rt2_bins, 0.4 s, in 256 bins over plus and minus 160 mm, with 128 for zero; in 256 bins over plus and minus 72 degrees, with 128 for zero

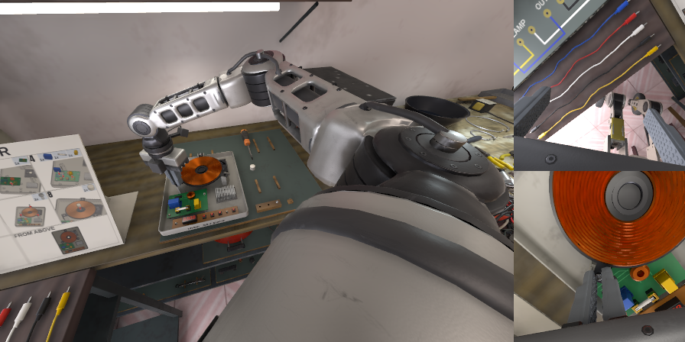R 516 -194 875, 0 0 -100, -91 -41 0, 8. L 403 295 1081, 0 0 -100, 0 -100 0, 110. Base. Head -52 45. Camera 90 -64 1283, 44 -56 -71, -79 -62 0

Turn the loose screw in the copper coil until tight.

0 128 128 128 128 128 98 240 128 128 128 128 128 128 0 128 128 128 128 128
